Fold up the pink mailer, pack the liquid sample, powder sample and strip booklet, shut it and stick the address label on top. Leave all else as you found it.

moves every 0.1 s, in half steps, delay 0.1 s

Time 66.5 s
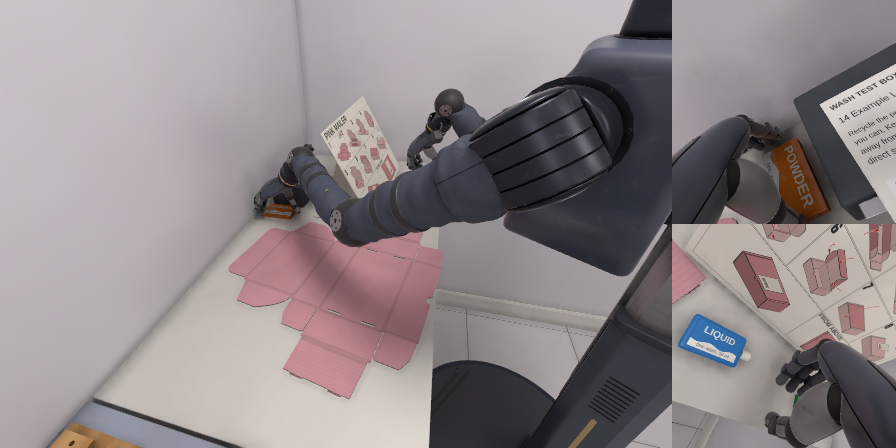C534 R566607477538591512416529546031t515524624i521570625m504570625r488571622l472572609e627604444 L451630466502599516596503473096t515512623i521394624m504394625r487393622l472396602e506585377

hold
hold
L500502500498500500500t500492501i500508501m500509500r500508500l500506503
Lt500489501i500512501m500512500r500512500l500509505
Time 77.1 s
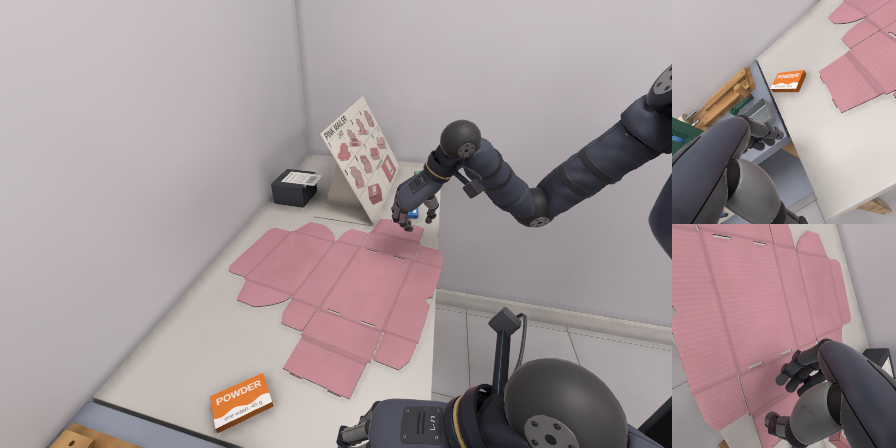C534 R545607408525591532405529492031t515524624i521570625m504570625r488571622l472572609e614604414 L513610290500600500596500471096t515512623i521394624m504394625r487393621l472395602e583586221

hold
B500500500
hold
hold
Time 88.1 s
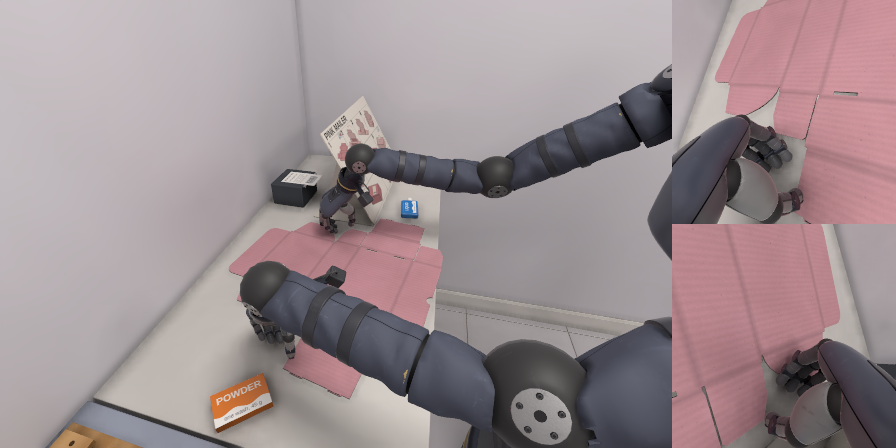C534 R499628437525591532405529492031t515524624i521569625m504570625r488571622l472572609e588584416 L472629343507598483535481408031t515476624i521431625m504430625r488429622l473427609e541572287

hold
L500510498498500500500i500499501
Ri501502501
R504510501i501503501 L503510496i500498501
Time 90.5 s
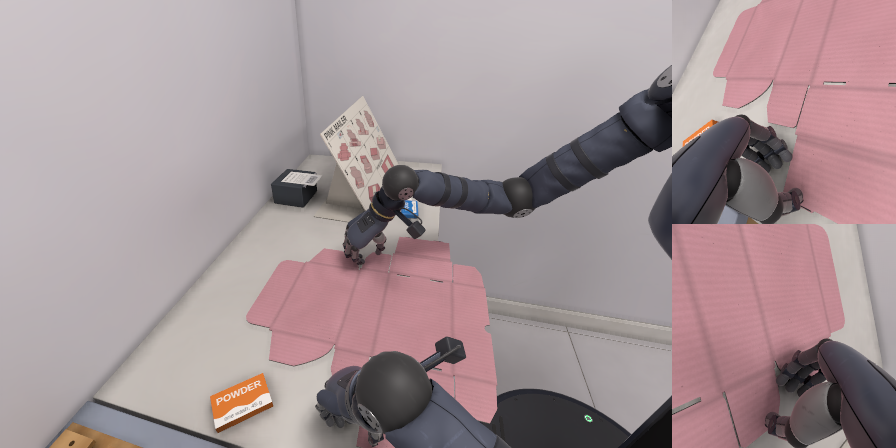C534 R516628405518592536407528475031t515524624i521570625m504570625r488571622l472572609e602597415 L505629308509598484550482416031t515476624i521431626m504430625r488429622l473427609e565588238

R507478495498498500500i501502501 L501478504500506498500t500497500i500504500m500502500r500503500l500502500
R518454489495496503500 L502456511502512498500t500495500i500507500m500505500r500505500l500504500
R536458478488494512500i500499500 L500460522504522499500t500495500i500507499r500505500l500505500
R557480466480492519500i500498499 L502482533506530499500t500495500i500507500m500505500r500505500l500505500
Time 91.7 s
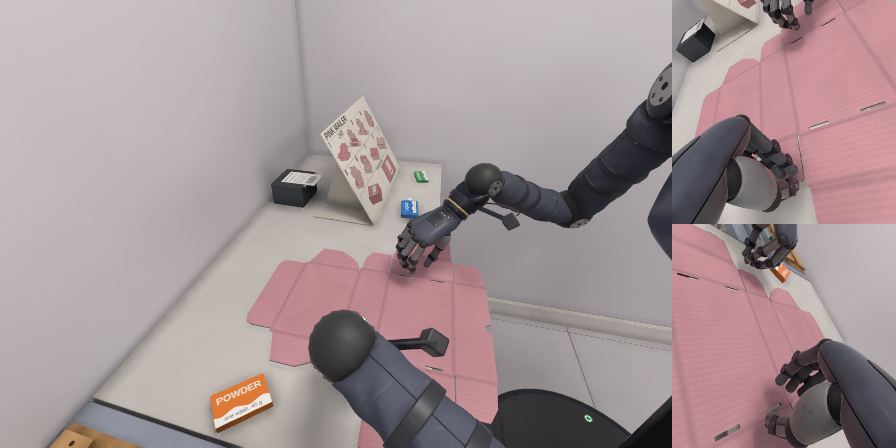C534 R545620383477597501413480455031t515524624i521570626m504570625r488571622l472572609e649608418 L505623325504600492494493400000t515462625i521449626m504446625r488445622l472444610e554585253

R567502457479488525500 L500502536506536499500t500496499i500502499m500501500
R567502457479488525500 L500502536506536499500t501486495i499507497m500503498
R565502457477488524500e598466507 L500502536509536497500t503477490i498513494m500505497
R564502459477488524500 L500502536509534497500t502484493i499510496m500504498
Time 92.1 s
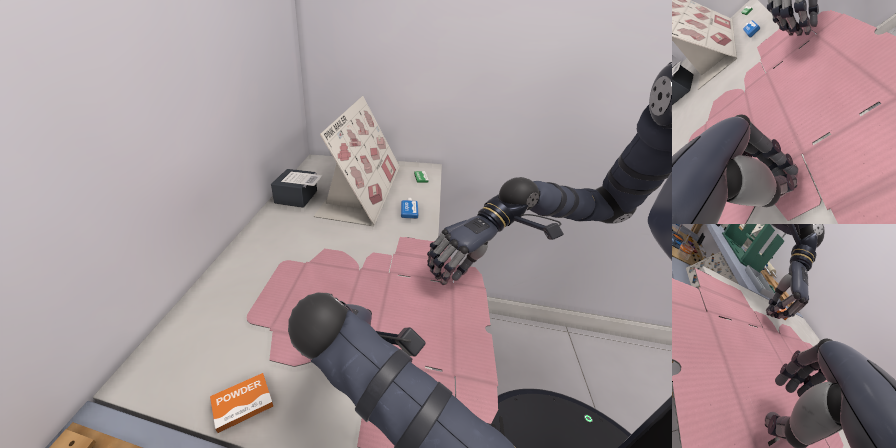C534 R559620373461590483423457453031t515524624i521570626m504570625r488571622l472572609e672603419 L505623333504600497466498406000t514457624i521449626m504449625r488449622l472447610e549583264

R562504458477488524500 L500502536508534499500t502494498i500505498m500501500
R558506458477488524500 L500502536506536499500t502500499i501503499m500500501
R547516464477492524500 L500500536506536499500i500502499
R534526471479494525500 L500502536506534499500t501499499m500500499
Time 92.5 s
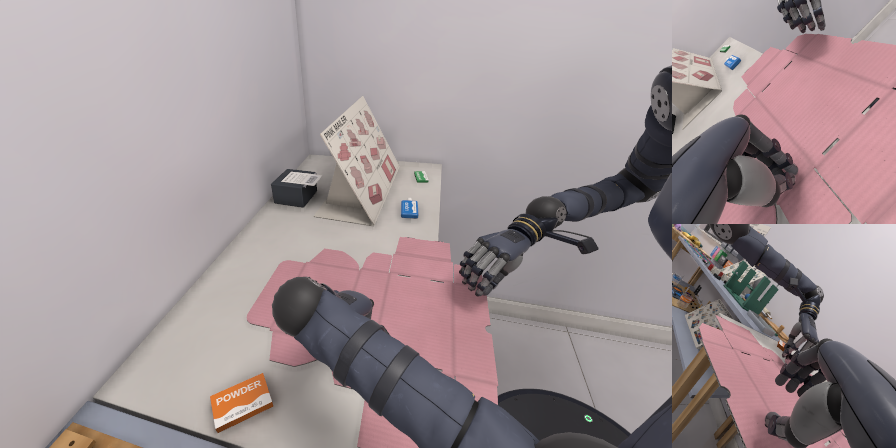C534 R572620363447577465437437455031t515524624i521570626m504570625r488571622l472572609e681591432 L504624342505600501443504418000t514458623i522449626m504449625r488449622l472447610e545579276

R519536483479498527500e423460588 L498508536506534499500m500500499
R512542490479500527500e428488548 L498514534506532499500
R501540486481498527500e441516512 L500520522506522499500
R486534485484498523500 L501526508502510500500
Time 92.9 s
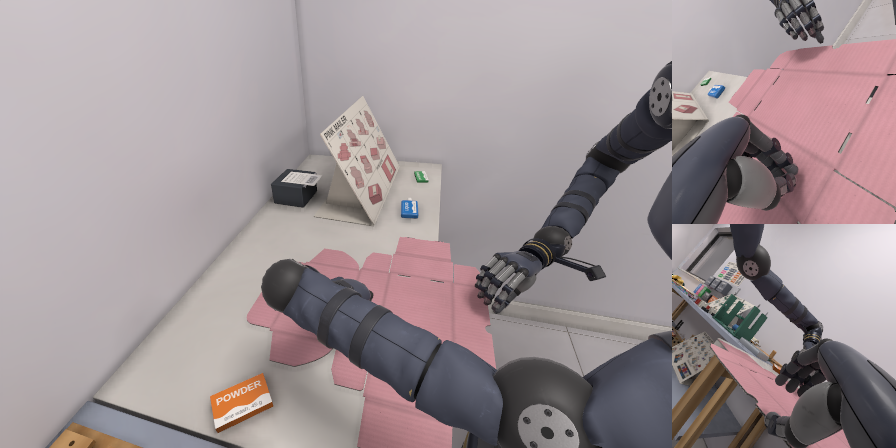C534 R576628359434559454451420466031t515524624i521570626m504570625r488571622l472572609e666588443 L504626349507600505425508435000t514458623i522449625m504449624r488449622l472447610e542574288

R470520488489498514500 L500530500
R456506494 L500530500
R468498498 L500522500500500500500
R486498501 L502522500t501489496i499508497m501503499
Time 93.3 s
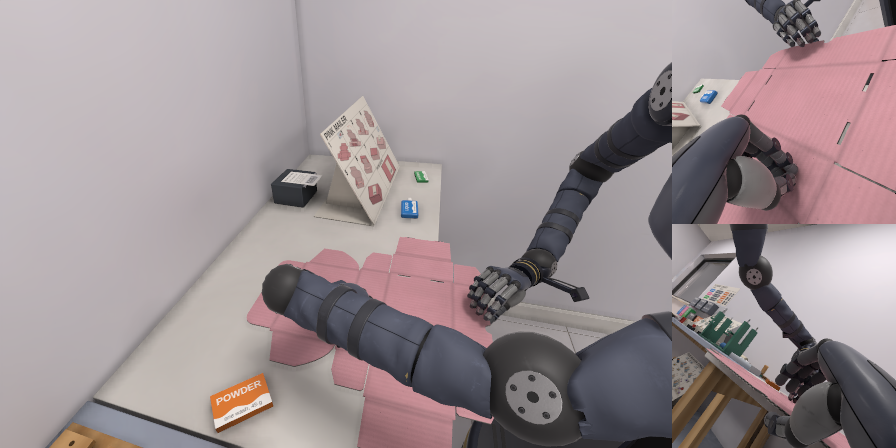C534 R569631357430550450460413471031t515524624i521570626m504570625r488571622l472572609e659592440 L504629350506600506423508437000t515458623i522449625m504449625r488449622l472447610e542573291

Lt503477490i498514494m501506497
Lt504470486i497518492m501508497
Lm500507496
L499522496
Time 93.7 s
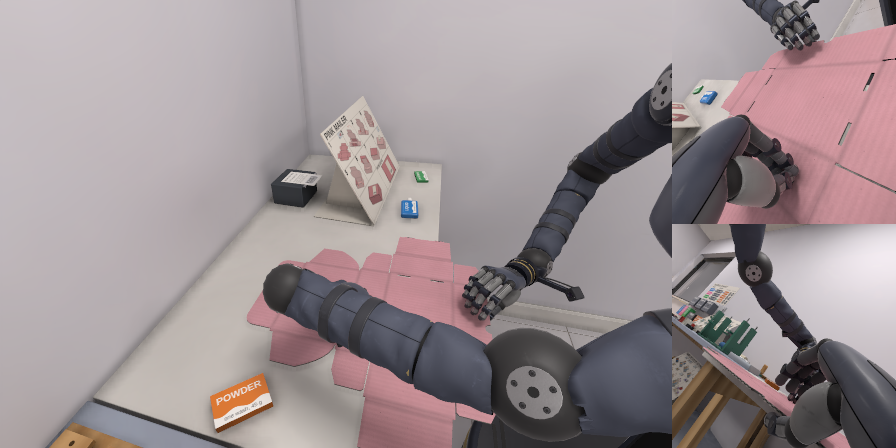C534 R568631357430550450459413471031t515524625i521570626m504570625r488571622l472572609e659592440 L504630350506600506423509437000t514453622i523451625m504450625r488449622l472447610e542573291

R496502499
Lt506477487
R494502501
hold
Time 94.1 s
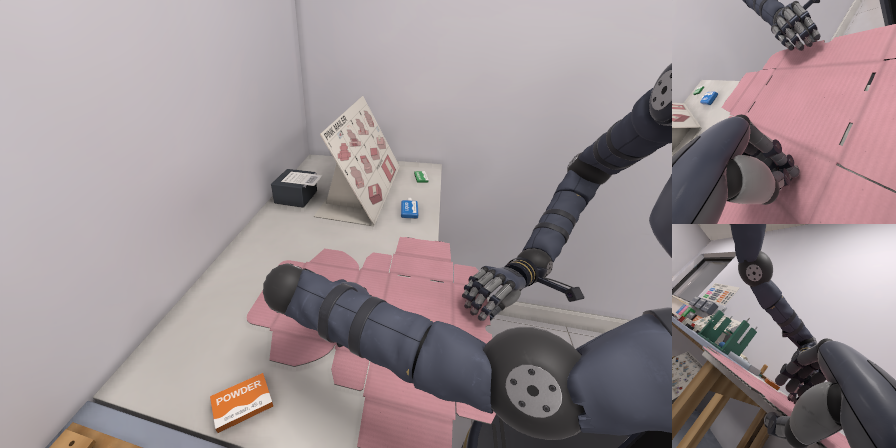C534 R568631357430550450459413471031t515524625i521570626m504570625r488571622l472572609e659592440 L504630351507600506423509437000t513451621i523452625m503449624r488449622l472447610e542573291

hold
Lt505484492i497511495m502506498
R498490500500498500500 Lt503492496i498506497m501503499
R498468500500492498500 Lt501501499i499502499m500501500
R492444501503484494500 Lt501505501i500499501m499500501
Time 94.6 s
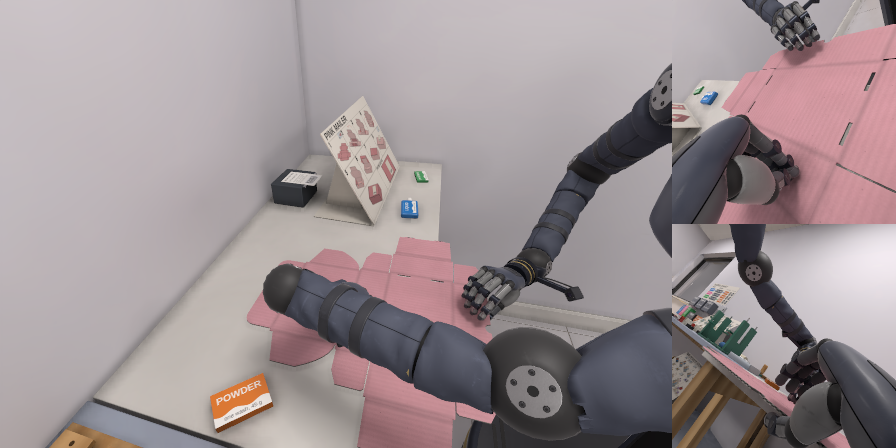C534 R568629357430550449460414470032t515523625i521570626m504570625r488571622l472572609e659591442 L504630350507600506423509437000t513452622i522451625m504449625r488449622l472447610e542573291

R485424503505476493500 Lm500499501
R477410506505472493500 Lt501502500m500499501
R466404508507470493500 Lt502497499i500501500m500500501
R457408511507468493500e419420555 Lt503485494i499507497m500504499
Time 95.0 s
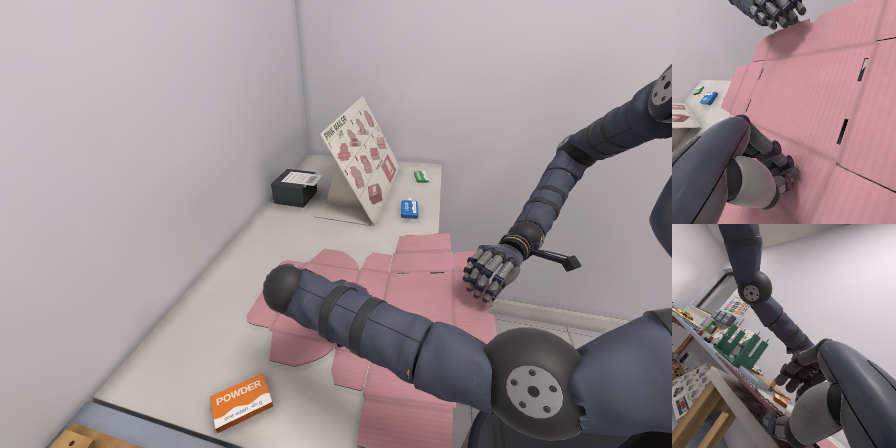C534 R565612357443555440462417460032t516523625i521570626m504570625r488571622l472572609e648578454 L504629350506600506423509437000t513456622i522452625m503449625r488449622l472447610e542573291

R451418512507470493500t498502499e415418544 Lt505475488i498513494m501507497
R447426513507474493500e417418534 Lt505475487i497513493
R436428517507484493500 Li499514493
R425430519509494494500 Lt509476488m502508496
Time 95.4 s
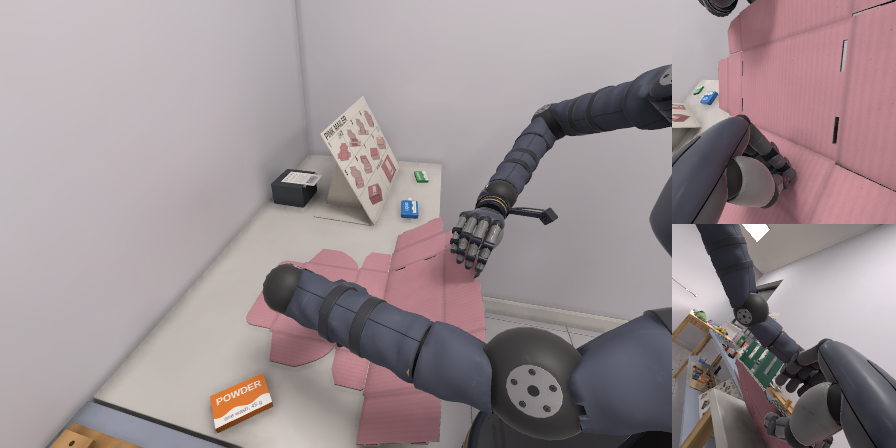C534 R556595359458561433468421448032t515524624i521570626m504570625r488571622l472572609e631561461 L504630350506600507423509437000t510452621i518454624m503449624r488449622l472447610e542573291

R419436522509498496500
R413444523509500496500t499501500 Lt507478488m501507497
R411456523509500494500 Lt505485492i501508496m500505498
R411466523509500494500 Lt503493496i502503499m500503500
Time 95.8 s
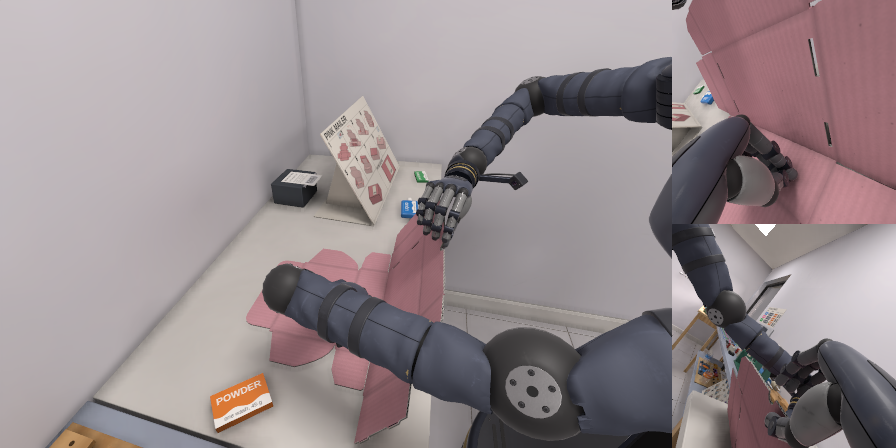C534 R539582364461567437465426443032t515523624i521570626m504570625r488571622l472572609e617546462 L504630351506600507423509437000t511451621i520454624m504448624r488449622l472447610e542573291

R415476523507500495500t499502500 Lt502502500i502498501m500500501
R425486521507500497500 Lt500506501i500495502m499498502
R449494513t499502500 Li501495502
R472498507502502498500
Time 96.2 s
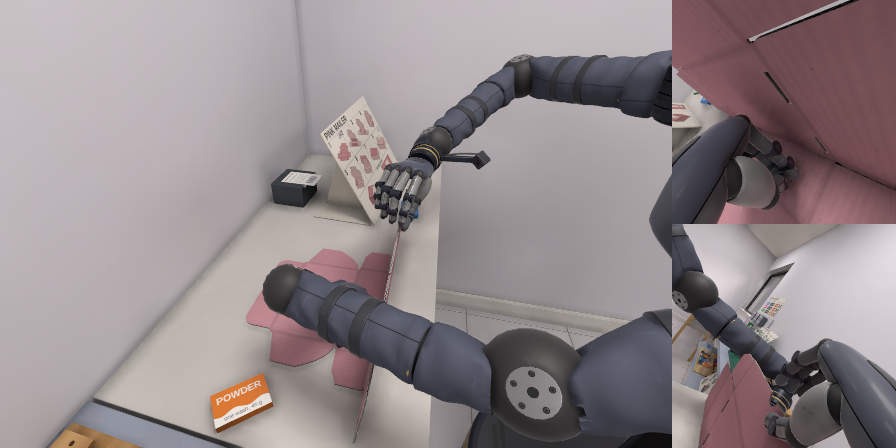C534 R523577368464572440463430439032t515523624i521570626m504570625r488571622l472572609e606537458 L504630350506600507423509437000t512454621i522454624m503448624r488449622l472447610e542573291

R487502504 Lt500503501
R498502500t498502500 Li502495502
R526506492498500502500 Lt500503500
R553510485495500503500 Li502494502
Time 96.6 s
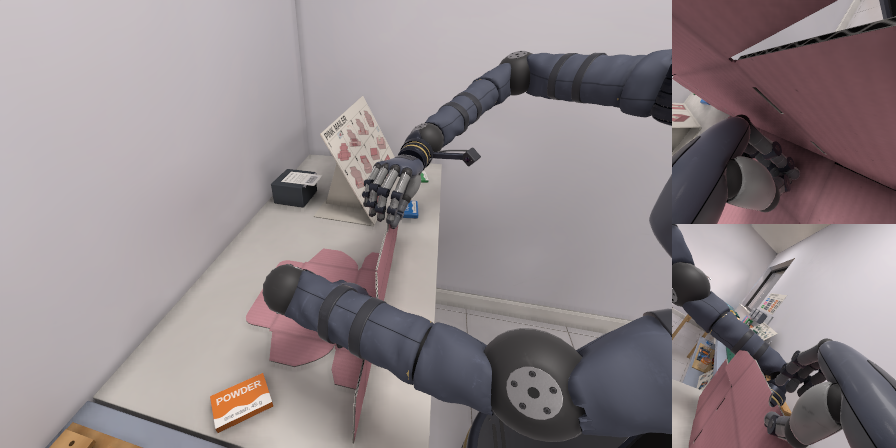C534 R522577369464572441462430439031t515524625i521570626m504570625r488571622l472572609e608538458 L504630350506600507423509437000t512455621i523454624m503449624r488449622l472447610e542573291

R575520481493500505500
R583528478491500504500 Lt500503501
R583540478491500504500 Li502494502
R581550478491500506500t500499500 L501516496498496500500m499497503
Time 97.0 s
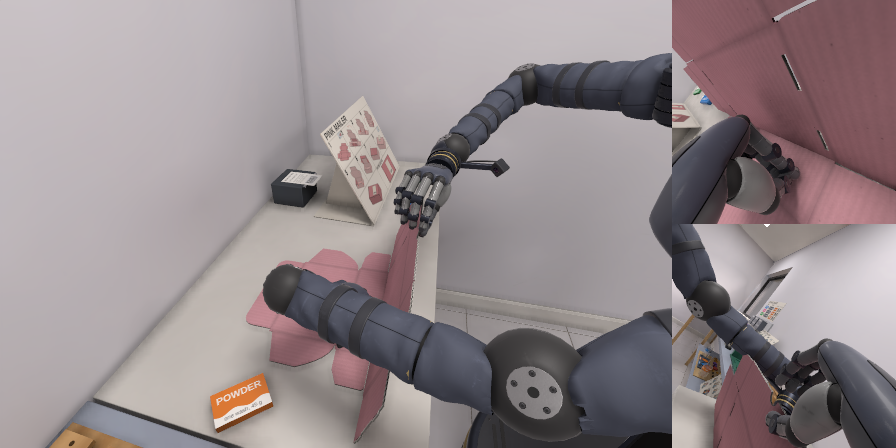C534 R539582364461567437465426443030t514525624i521570626m504570625r488571622l472572609e621550462 L504630350506600507423509437000t512456620i523455624m503449624r488449622l472447610e542573291

R577558479491498506500 L505486497498486498500
R568562482491500504500 L511456498498476498500
R558564482493508505500t500499500 L516440501502470498500m500499500
R553564485493514505500 L522444500502470498500t502490497i500504499m501504498
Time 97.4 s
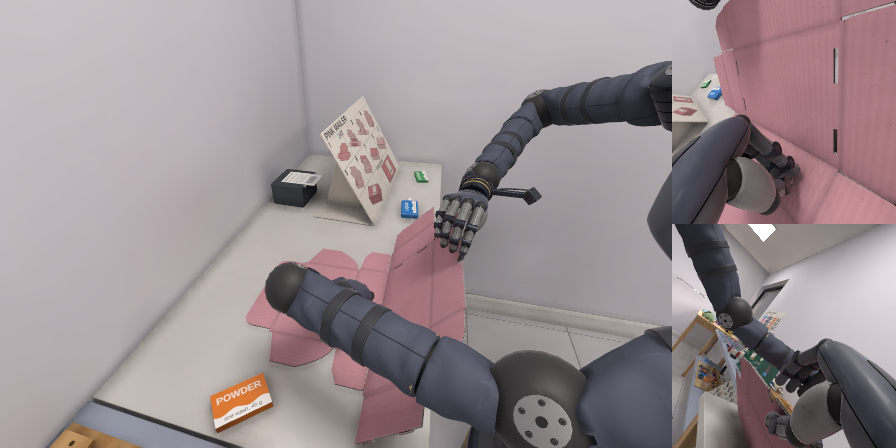C534 R554594360458562433467421448031t514524625i521570626m504570625r488571622l472572609e635565460 L505624350506600507431509428000t512458621i524451625m502446627r488449622l472447610e544578282

R549566486493518505500 L530460503503468496500t504478490i498511495m502508496e518526446
R541572489493522505500t501500500 L533478506505464497500t504475487i496514493m502509495
R532574492493524505500 L537494507505462497500t503483491i497507496m501507496
R528574493495524503500 L540500505505464497500t501495498i500502500m501504498
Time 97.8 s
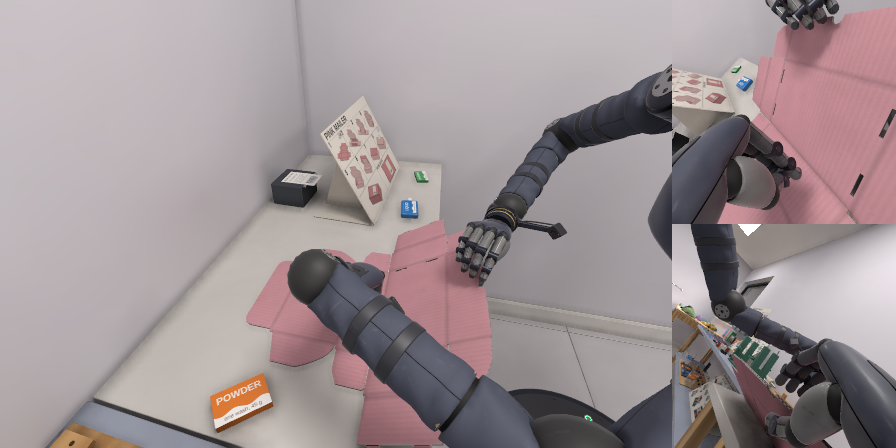C534 R564608358446556437464417457031t515524625i521570626m504570625r488571622l472572609e653582451 L512616351505599511452512413000t513447617i521455623m502448626r488449622l472447610e549585271

R521570494495522503500 L543504508505464497500t501504502i504498501m502503499
R515564497495520505500 L543506508506462499500t499511504i501494503m502500500
R509558497497518504500e530534457 L537520507504466499500t498510503m501501500
R504550499497516504500 L533538506504470499500
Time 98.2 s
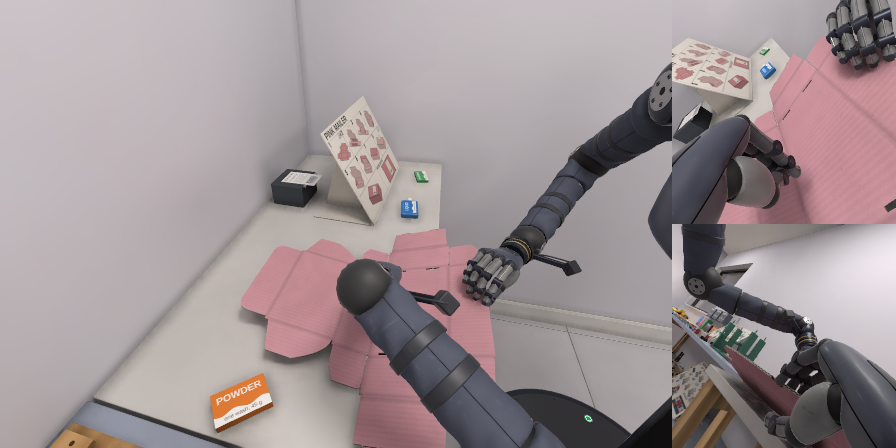C534 R567622357435552445461414466031t515524625i521570626m504570625r488571622l472572609e663591440 L521617353503599516477516404000t514449618i524452625m503448626r488449622l472447610e559593262

R502540498497512504500 L522550504502480498500t497509502i501497501m500501499
R502530498 L510554502
R500518500500504500500 L502550502
L500540502i502496502
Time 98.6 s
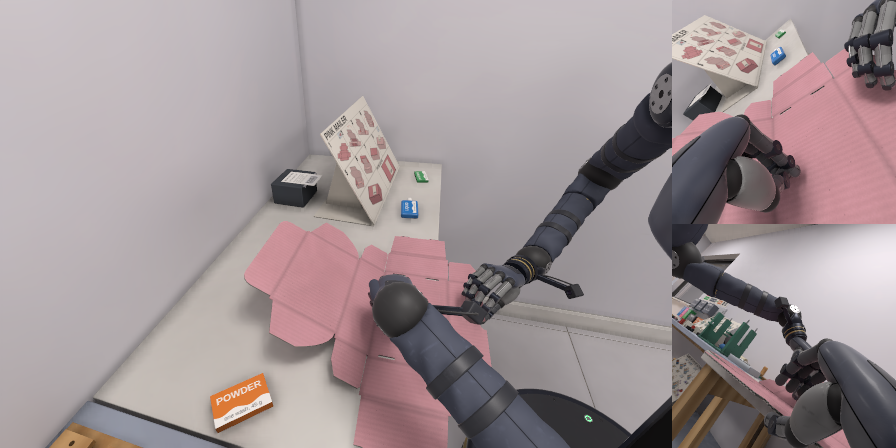C534 R568630357430550449460413471031t515524625i521570626m504570625r488571622l472572609e665595435 L525628354502599517489517402000t514451617i524453625m503449625r488449622l472447610e565598261

L500524500m501500500
L501520496t496508502
Li502494502
hold
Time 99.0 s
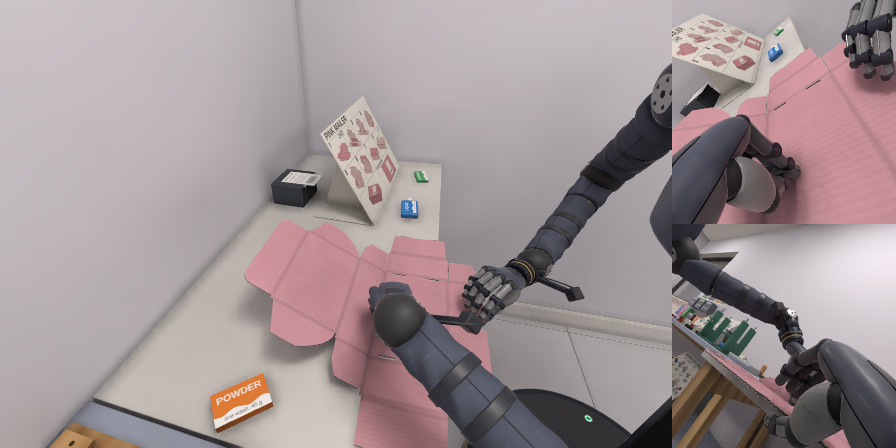C534 R568630357429550450459413471031t515524625i521570626m504570625r488571622l472572609e665595435 L525630354501598518489518402000t514452617i524453624m504449624r488449622l472447610e565598261

hold
R498494500500498498500 L505520497
R500482502503494496500 L509520496
R498470502505492495500 L513520494
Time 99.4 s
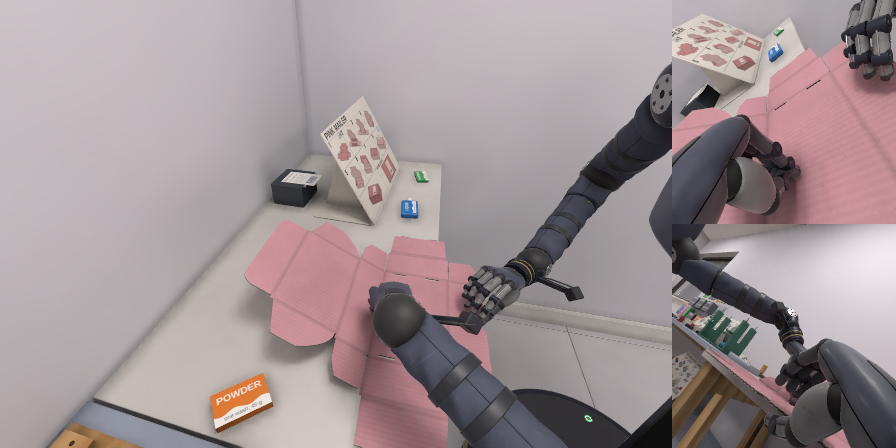C534 R568630357430551449459414470031t515524625i521570626m504570625r488571622l472572609e665594437 L525630354501598518489518402000t514452617i524453625m504449624r488449622l472447610e566598260

R492460501506488491500 L518520493496502497500
R484456501508486489500 L518520493496504497500
R475456504508486489500t498504499
R468460507510486490500t497506499
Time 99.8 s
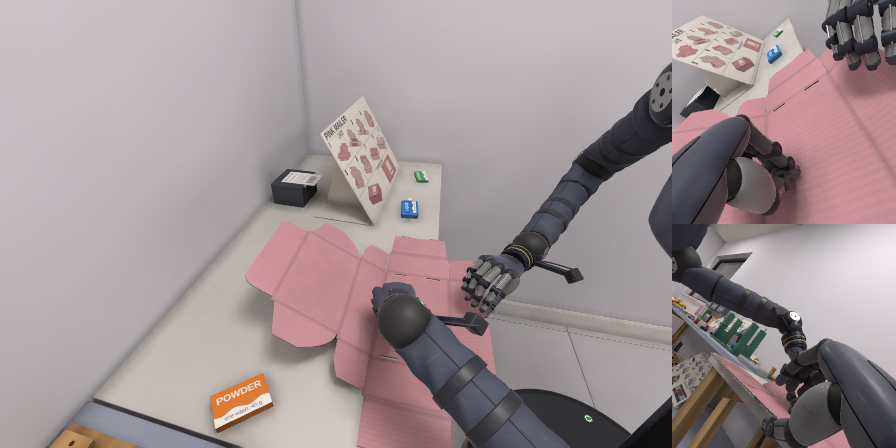C534 R566622357439558446456419462037t518519625i521570626m504570625r488571622l472572609e660588444 L526629354501598519488519402000t514452617i524453625m504449624r488449622l472447610e566599260

R462464509510486490500t496508499
R455472510510492490500t495508499
R451482512510496492500t495509498 Lt496507502
R452490510510498492500t494508498
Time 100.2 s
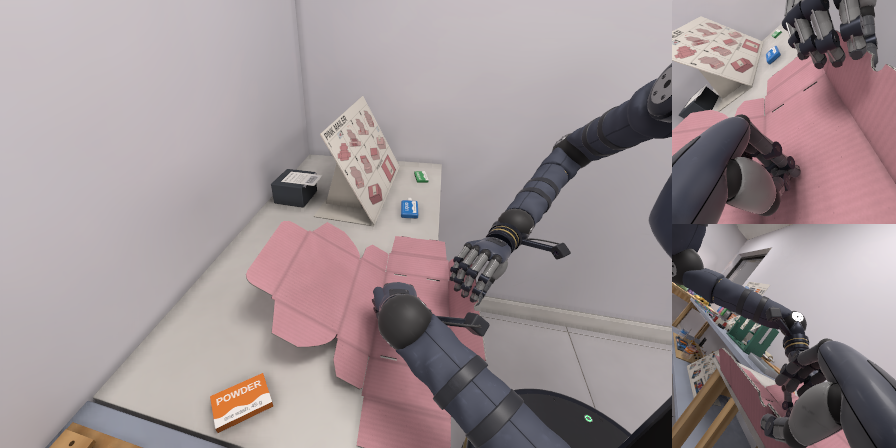C534 R559616359448567447453425453034t518522625i521570626m504570625r488571622l472572609e648582451 L527630354501598519488519402000t514452617i524453625m504449624r488449622l472447610e566599260

R452500510512500490500
R456506508512500490500t494505499
R458512509510500492500t494503500
R462516507510500492500t494501500
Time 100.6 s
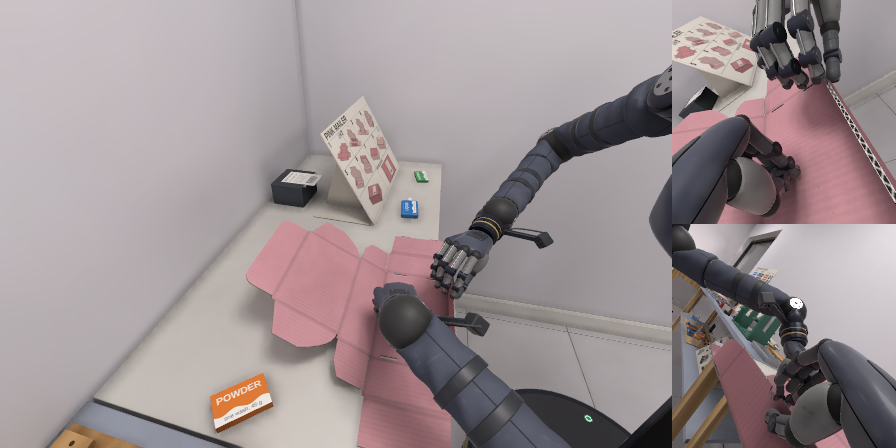C534 R551616361453574452448433447027t516528623i521570626m504570625r488571622l472572609e638579453 L527630354501598519488518402000t514453617i524453625m504449624r488449622l472447610e566599260

R466520506510500492500
R475518506507500495500t495498500
Rt495497500
Rt496496501 Lm500501500
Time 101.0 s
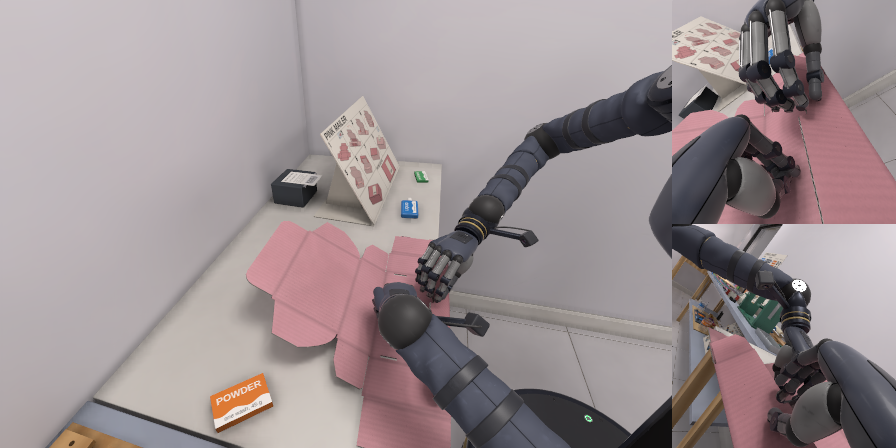C534 R546619362457579456445438443026t514529623i521570626m504570625r488571622l472572609e632578453 L527630354501598519488519402000t511457618i524452625m504449624r488449622l472447610e566599259

Rt496495501 Li501496501
Rt496494501 Lt499500500i500497501
R492502501505504495500t496483501i500508500m500508500r500508500l500508500 Lt500488495i499504498m501504498
R486498498512512488500t497473500i500515500m500515500r500515500l500515500 Lt500487495i499506498m501504498
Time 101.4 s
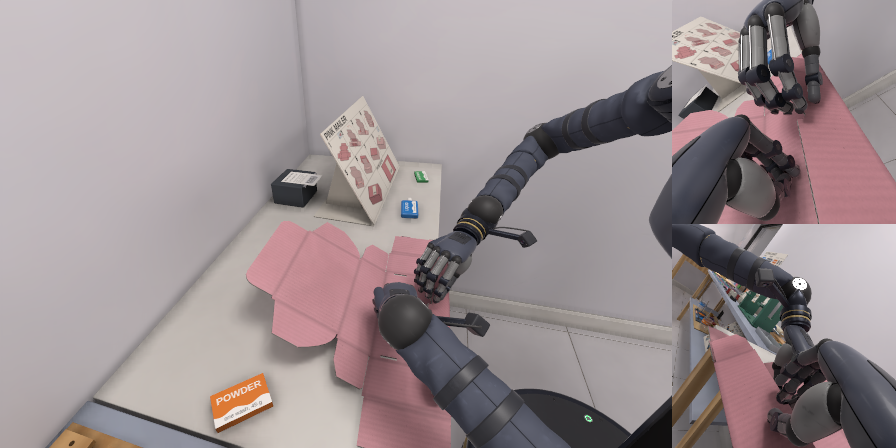C534 R546619361457579456445439443027t514528624i521570626m504570625r488571622l472573609e632578452 L527630354501598519488519402000t511458619i523452625m504449624r488449622l472447610e566599259

R489496496517518483500t497472499r500512500 Lt499497499i499501499m500502499
R496498497518522479500t497477498r500507500 Lt499504501i499497501m500501500
R502502500516524478500t498486498 Lm500501501
R506508503516526480500t498494498 Lt499503501
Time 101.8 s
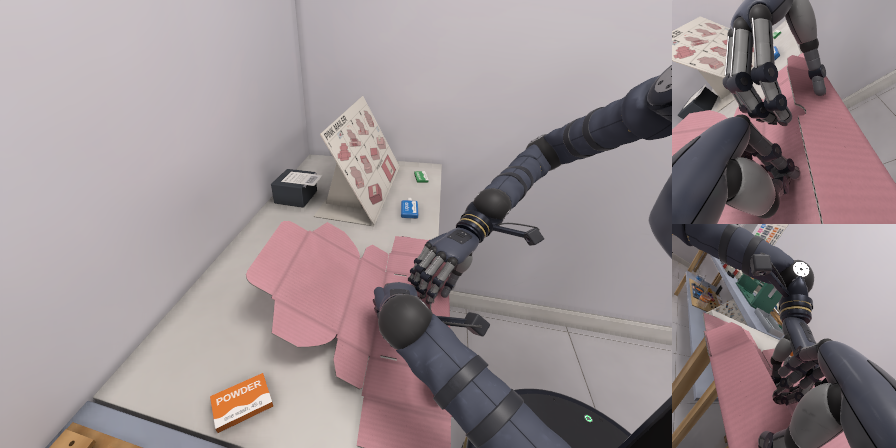C534 R545618361464589471430454446071t514499624i521585626m504585625r487585622l472587609e634587446 L527630354501598519488519402000t511457618i522454624m504448624r488449622l472447610e566599260

R507512507516524480500t498500499 L503520496i500497501
R506516509514524478500t498504500
R504516511512524478500t498507501 Lm500500501
R504516509510524477500t499509501
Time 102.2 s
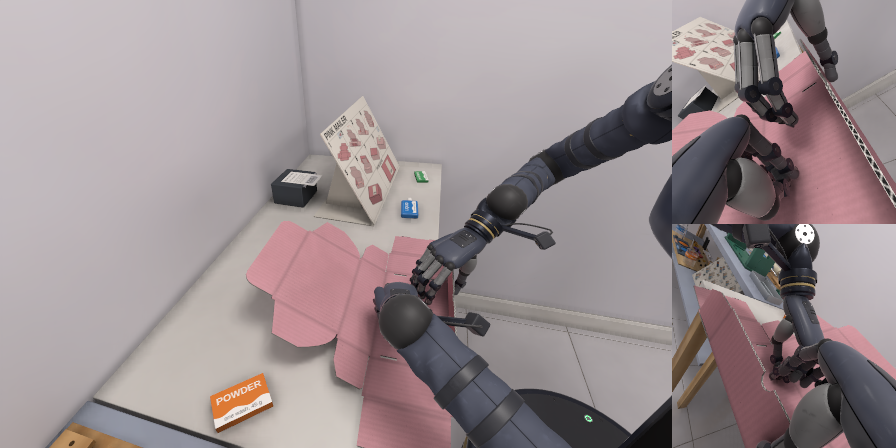C534 R547621363475596487414472457072t514498623i521585626m504585625r487585622l472587609e632593440 L527630354501598519488519402000t510458619i522454624m504449624r488449622l472447610e566599260

R502518511510522475500t499508501
R499516514510522475500t499507500 Li500498501
R499514518509522475500t499506500
R499514518507524475500t499505500
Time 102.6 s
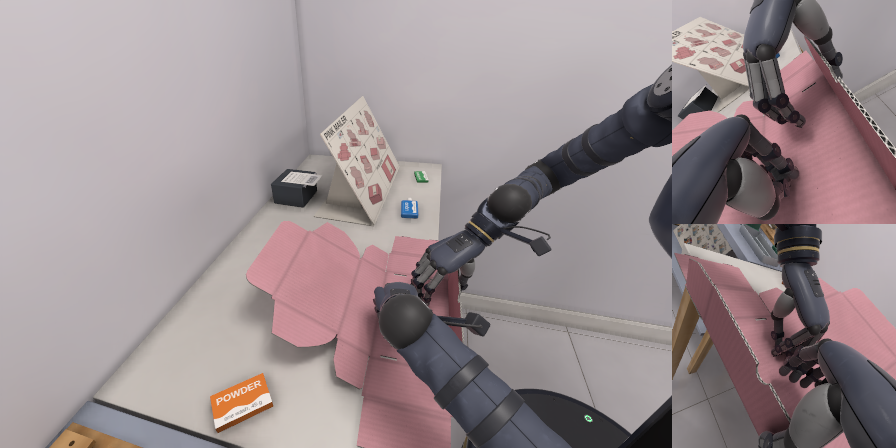C534 R549624366491600497405491471064t514506624i521585626m504585625r487585622l472587609e627596435 L527630354501598519488519402000t510458619i522454624m504449624r488449622l472447610e566599260

R499518514507522475500t499504500
R501522508507520473500t500503500
R499524504504514476500 Li500499500
R496520501501506482500 Li499499500
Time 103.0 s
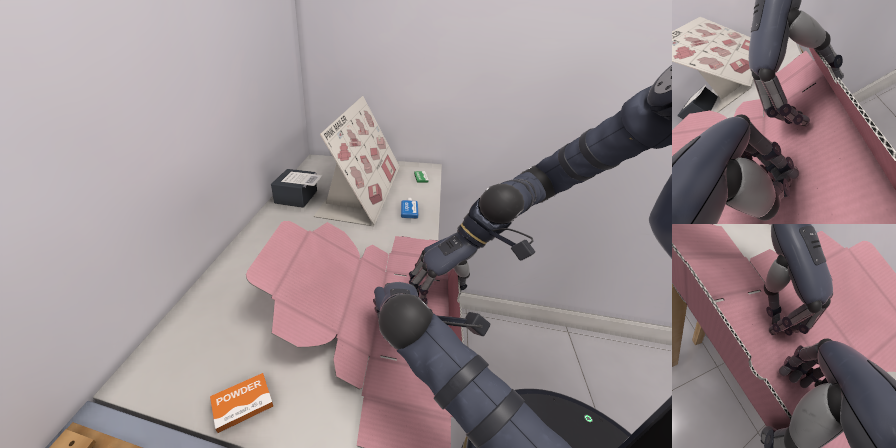C534 R550628369510599501401510487060t514510624i521585626m504585625r487585622l472587609e621598430 L527630354502598518488519402000t510458619i522453624m504449624r488449622l472447610e566599260

R496516501502500488500t501501501
hold
hold
R502518502501500494500i499502500
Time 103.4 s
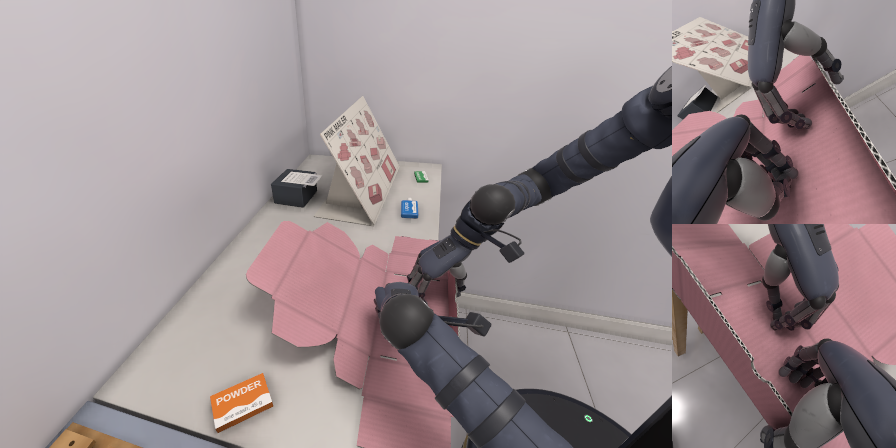C534 R550628369515599502402515488059t514510624i521583625m504584625r487585622l472587609e619598429 L527630354502598518488519402000t510458619i521453624m504449624r488449622l472447610e566599260

Ri499503500m500501500
Lt500498499
Rt501500500i499503500 L499500496t500502500i501496502m500497501r500496501l500496501
Rm500502501 L499470494498500500500t500514502i501484503m500485502r499485501l498487502
Ri499504500m500502501 L494446479504502499500t498527502i502474502m500474502r500474501l499476501
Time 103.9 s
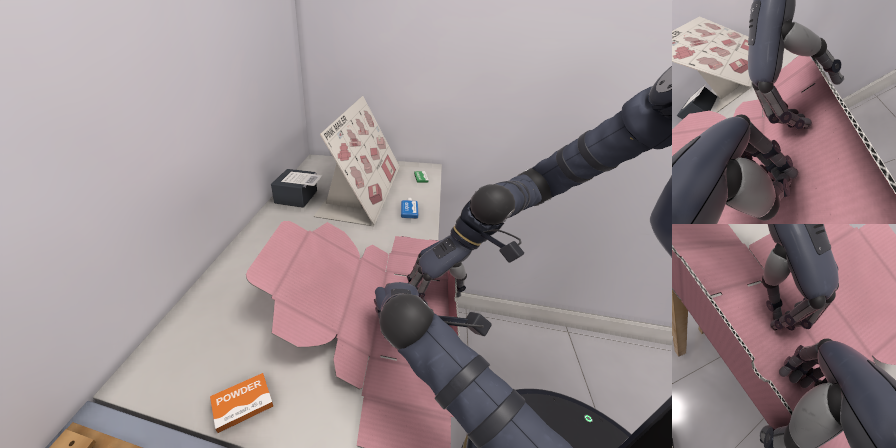C534 R550628369515599501402515488059t515509624i521583625m504584625r487585622l472587609e619598429 L528629353502598517488517402000t510459619i521450625m504447625r488447622l472445610e566598259

L485440449511502498500t501529502i500470500m500474500r500473500l499474499
Ri499505501 L479452423515504497500t502521502r501483499l502482498
R502516502t501500501i499505501 L477464411519506497500m500492498r500491498l502490498
Ri499506501m500503502 L471474412522506500500t502503501i499497499m500497499r500497499
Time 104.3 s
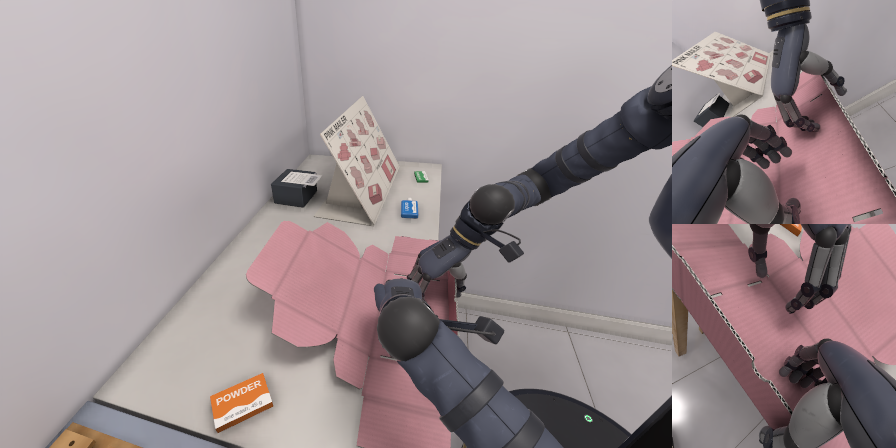C534 R550628369515599501402515488060t515509624i521583625m504584625r487585622l472587609e619598429 L525617341503596526486526405055t511489622i522419626m504419626r488419622l471417610e567595247

L466484419523508506500
Rt500501500 L464496439524510512500t501499501
Ri499507500 L464508461525510519500t501500501
Ri500501500m500499500r500494500l500494500 L463516477522510522500t501499501
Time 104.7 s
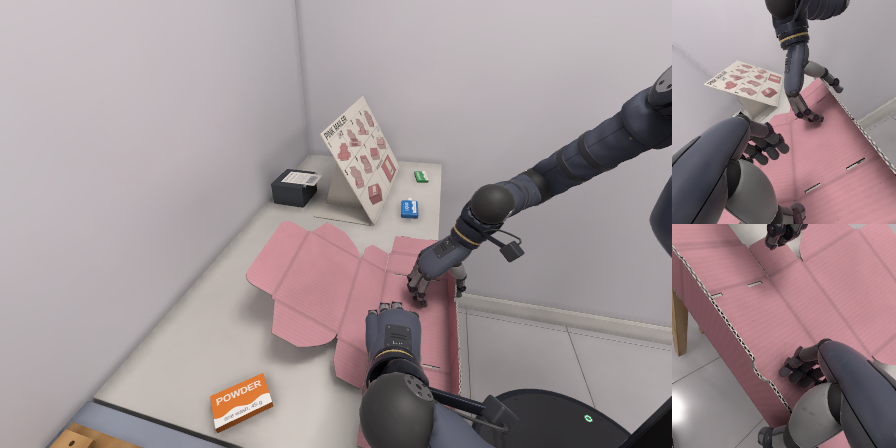C534 R550628369515599501402515488060t516508625i521583626m504584626r487585622l472587609e619598429 L518613326499590543478542412058t513490623i521418625m504417625r487417622l472415609e572594239

Rt500505500i500498500m500498500 L464518485520510524500
L465520492522508526500t501499500
Rt500506500i500496500m500496500r500496500l500497500 L467520492522508526500t502499501
Rt500503500m500496500r500496500l500496500 L467520492520510526500
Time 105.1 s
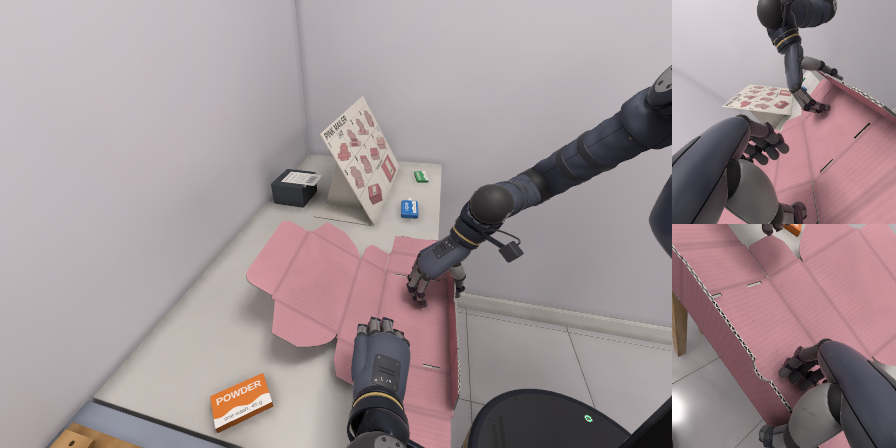C534 R549628369515599501402515488056t515512625i521582626m504583625r488579622l472581609e619598429 L510617324486580558463551422057t514490624i521418625m504417625r487417622l472415609e574597243

Rt500501500 L465520494520510526500
Rt500499500i500498500m500499500 L467526504520508524500
L469534517517506519500
Rt500499500 L482528533510504514500
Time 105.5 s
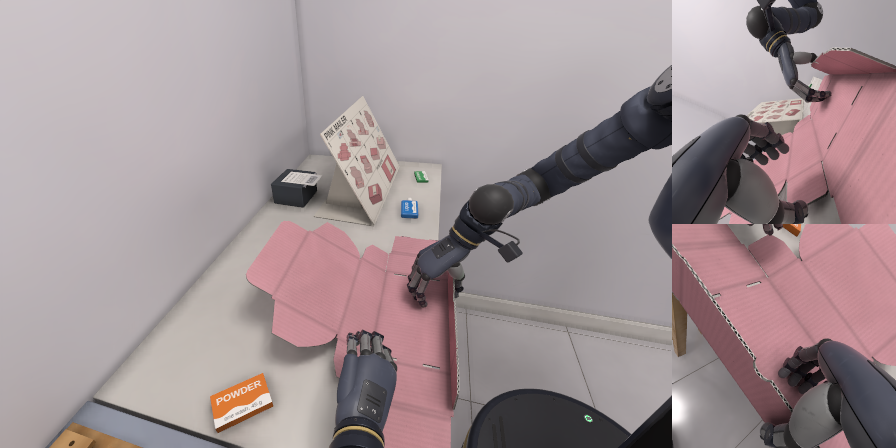C534 R549628369515599501402515488053t515512625i521581625m504579625r488576622l472578609e619598429 L503621324477567571449554433057t515489625i521418625m504417625r487417622l472415609e571599250

Rt500499500 L500514547
Ri499499500 L518490546495498503500
Rt500499500 L532464536489494502500
Rm500501500 L539456531487492502500
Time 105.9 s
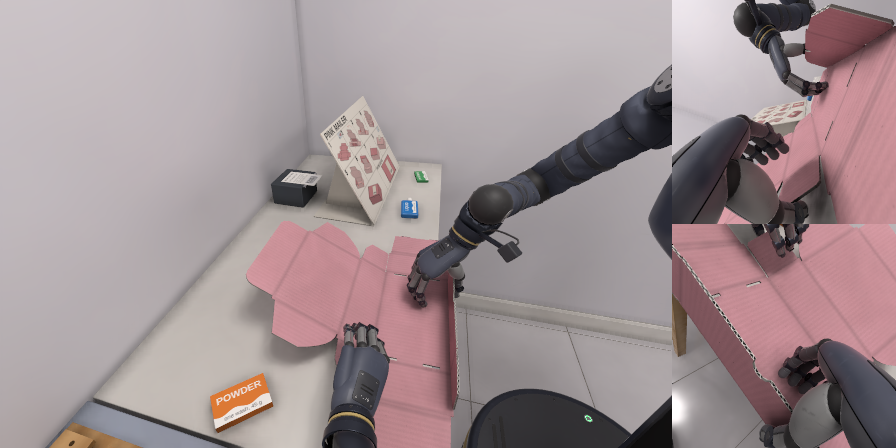C534 R549628369515599501402515488055t515511625i521581625m504579625r488576622l472578609e619598429 L504622332474565571446551433058t515490625i521418625m504417625r487417622l472415609e573601252

L538460535489492502500
L531472544489492502500
L525482551489492502500
L520494556489492502500t500498499
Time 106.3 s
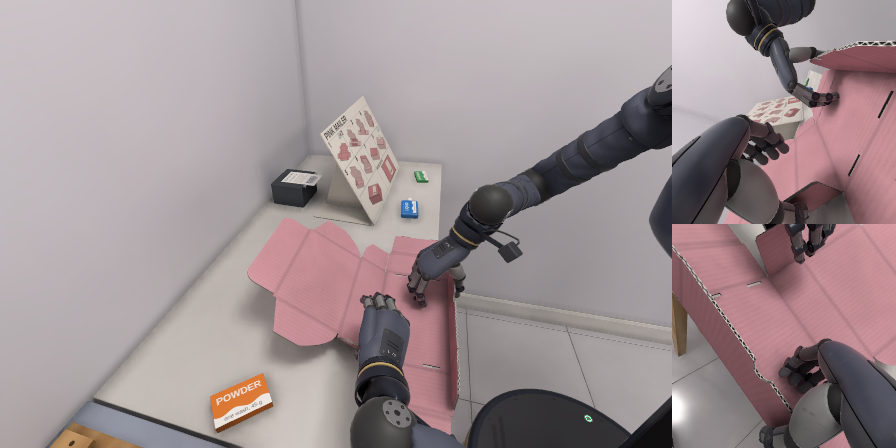C534 R549628369515599501402515488056t515510625i521581625m504580625r488576622l472578609e619598429 L511614340468571563450544426058t515491625i521418625m504417625r487417622l472415609e576601251

L514504559491492504500
L505514554491494504500t500497499
L497522548491494503500t500497500
L493526539492494501500t500497500
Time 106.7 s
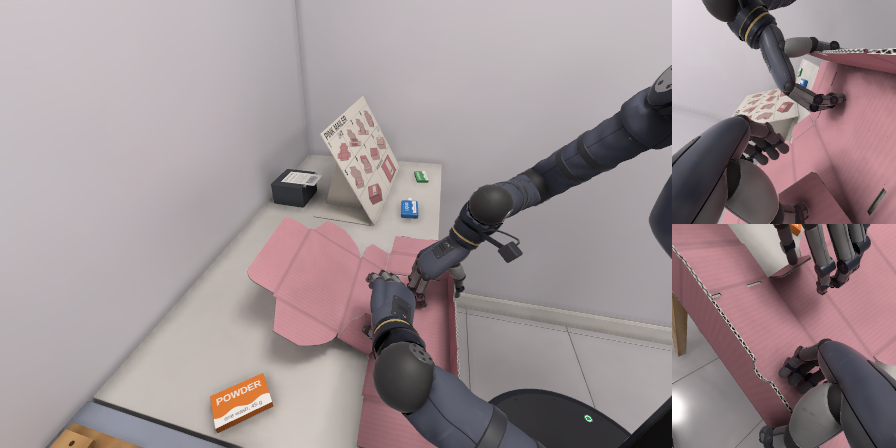C534 R549628369515599501402515488056t515510625i521582625m504580625r488576622l472578609e619598429 L514616352463574556453537420058t515490624i521418625m504417625r487417622l472415609e574603257

L492528531494496501500
L493522519496496501500
L497510508498498502500t500498501
Lt500499501
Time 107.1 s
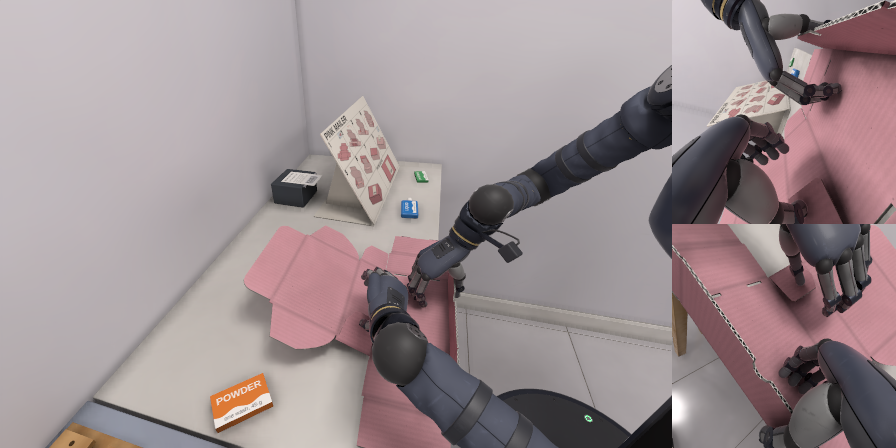C534 R549628369515599501402515488056t515510625i521582625m504580625r488576622l472578609e619598429 L512620357461576552455533417056t515488624i521418625m504417625r487417622l472415609e573603260

L498502500
hold
L498488489501502494500t501501500
L499466473505506485500
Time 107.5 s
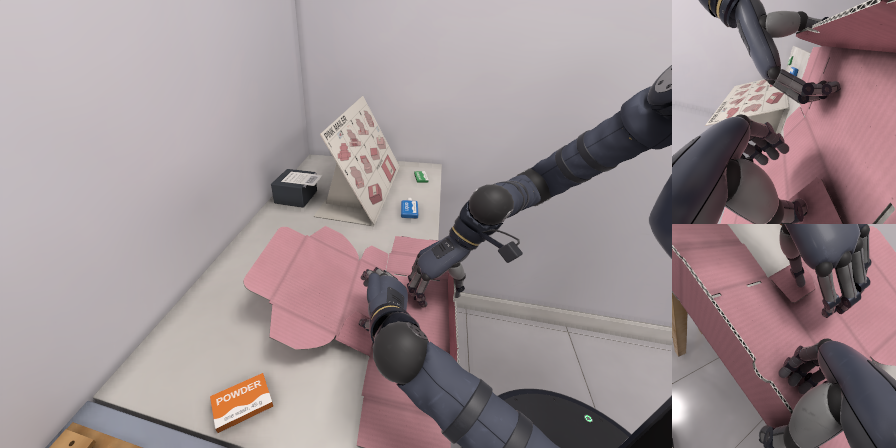C534 R549628369515599501402515488056t515510625i521582625m504580625r488576622l472578609e619598429 L512620357461576552455533417055t515487625i521418625m504417625r487417622l472415609e573603259

L495458450509508483500t501502500
L491464427512508488500
L497474412510508488500t500501500
L513482407507510483500
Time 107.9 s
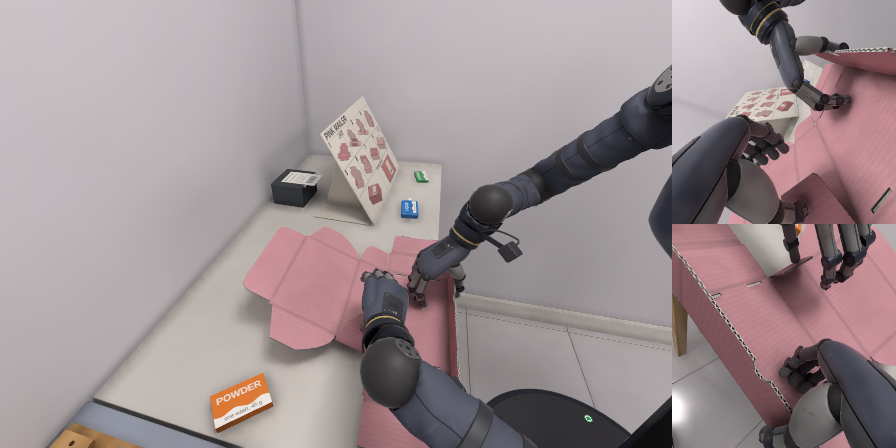C534 R549628369515599501402515488056t515510625i521582625m504580625r488576622l472578609e619598429 L512612344472576559454543422057t516489625i521418625m504417625r487417622l472415609e573600251

L529490408504512476500
L542496412499512471500
L557504423495512469500
L569514435496512467500
